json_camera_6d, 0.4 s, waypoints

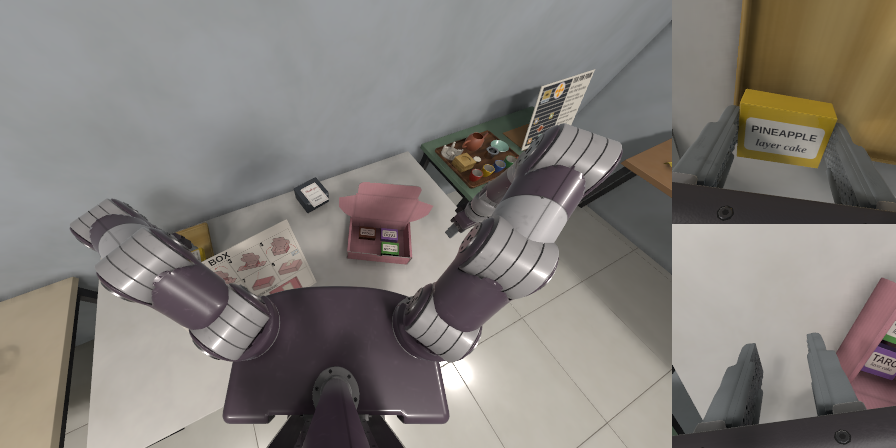R 418 24 784, -1 46 89, -91 37 -21, 38. L -539 128 854, 12 44 89, -44 -78 45, 68. Base. Head 0 60. Camera 866, 0 -50 -87
{"right": {"position": [0.418, 0.024, 0.784], "rotation": [0.423, 0.808, -0.410, -0.906, 0.370, -0.206], "gripper": 0.038}, "left": {"position": [-0.539, 0.128, 0.854], "rotation": [-0.888, 0.448, -0.103, -0.444, -0.776, 0.448], "gripper": 0.068}, "base": [0.000, 0.000, 0.000], "head": [0.000, 1.046]}

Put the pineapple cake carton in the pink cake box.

{"right": {"position": [0.419, 0.024, 0.784], "rotation": [0.423, 0.808, -0.409, -0.906, 0.369, -0.207], "gripper": 0.038}, "left": {"position": [-0.414, 0.042, 0.842], "rotation": [-0.796, 0.578, -0.181, -0.596, -0.694, 0.405], "gripper": 0.065}, "base": [0.000, 0.000, 0.000], "head": [0.001, 1.046]}
